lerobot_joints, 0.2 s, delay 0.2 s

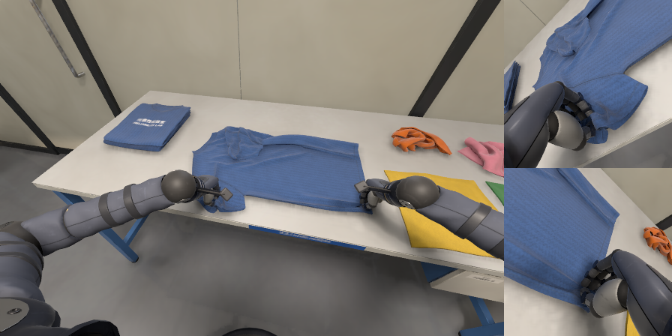R joints 62 56 -77 105 -138 60 -123, 573 -257 815, 0 0 -100, 100 1 0, 2, tips 17 43 120, 20 59 123, 4 62 124, -12 61 122, -28 63 110. L joints 35 55 -53 124 29 -77 60, 483 222 815, 0 0 -100, -100 -1 0, 4, tips 16 -42 121, 21 -58 123, 4 -62 124, -13 -60 122, -28 -62 109. Torso joints 642. Base. Head 12 45. Camera 130 17 1356, 69 15 -71, 21 -98 0
{"right_j1.pos": 61.8, "right_j2.pos": 56.0, "right_j3.pos": -77.1, "right_j4.pos": 104.6, "right_j5.pos": -138.3, "right_j6.pos": 60.5, "right_j7.pos": -122.8, "right_grip.pos": 2, "right_thumb_x.pos": 16.5, "right_thumb_y.pos": 43.4, "right_thumb_z.pos": 120.1, "right_index_x.pos": 20.4, "right_index_y.pos": 59.0, "right_index_z.pos": 123.4, "right_middle_x.pos": 4.1, "right_middle_y.pos": 62.3, "right_middle_z.pos": 123.5, "right_ring_x.pos": -12.3, "right_ring_y.pos": 60.9, "right_ring_z.pos": 121.5, "right_little_x.pos": -28.0, "right_little_y.pos": 63.0, "right_little_z.pos": 109.5, "left_j1.pos": 35.4, "left_j2.pos": 54.9, "left_j3.pos": -52.5, "left_j4.pos": 124.1, "left_j5.pos": 29.1, "left_j6.pos": -77.3, "left_j7.pos": 59.7, "left_grip.pos": 4, "left_thumb_x.pos": 16.3, "left_thumb_y.pos": -41.5, "left_thumb_z.pos": 120.6, "left_index_x.pos": 20.8, "left_index_y.pos": -58.4, "left_index_z.pos": 123.4, "left_middle_x.pos": 3.8, "left_middle_y.pos": -62.4, "left_middle_z.pos": 124.0, "left_ring_x.pos": -12.6, "left_ring_y.pos": -60.5, "left_ring_z.pos": 121.9, "left_little_x.pos": -27.9, "left_little_y.pos": -62.4, "left_little_z.pos": 109.3, "t1.pos": 642.3, "forward.pos": 0.0, "left.pos": 0.0, "turn_left.pos": 0.0, "pan.pos": 12.0, "tilt.pos": 44.9}

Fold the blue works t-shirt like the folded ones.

{"right_j1.pos": 61.9, "right_j2.pos": 55.8, "right_j3.pos": -77.1, "right_j4.pos": 104.3, "right_j5.pos": -138.2, "right_j6.pos": 60.4, "right_j7.pos": -123.0, "right_grip.pos": 0, "right_thumb_x.pos": 15.9, "right_thumb_y.pos": 44.3, "right_thumb_z.pos": 120.6, "right_index_x.pos": 20.3, "right_index_y.pos": 56.2, "right_index_z.pos": 123.5, "right_middle_x.pos": 4.1, "right_middle_y.pos": 59.7, "right_middle_z.pos": 124.3, "right_ring_x.pos": -12.3, "right_ring_y.pos": 57.1, "right_ring_z.pos": 121.5, "right_little_x.pos": -27.0, "right_little_y.pos": 59.2, "right_little_z.pos": 109.5, "left_j1.pos": 35.8, "left_j2.pos": 54.4, "left_j3.pos": -52.5, "left_j4.pos": 123.3, "left_j5.pos": 29.2, "left_j6.pos": -77.2, "left_j7.pos": 59.3, "left_grip.pos": 0, "left_thumb_x.pos": 15.8, "left_thumb_y.pos": -43.5, "left_thumb_z.pos": 120.6, "left_index_x.pos": 20.8, "left_index_y.pos": -55.5, "left_index_z.pos": 122.9, "left_middle_x.pos": 3.8, "left_middle_y.pos": -60.0, "left_middle_z.pos": 124.0, "left_ring_x.pos": -12.6, "left_ring_y.pos": -57.6, "left_ring_z.pos": 121.9, "left_little_x.pos": -27.9, "left_little_y.pos": -60.4, "left_little_z.pos": 109.4, "t1.pos": 642.2, "forward.pos": -0.1, "left.pos": 0.0, "turn_left.pos": 0.0, "pan.pos": 12.1, "tilt.pos": 44.9}
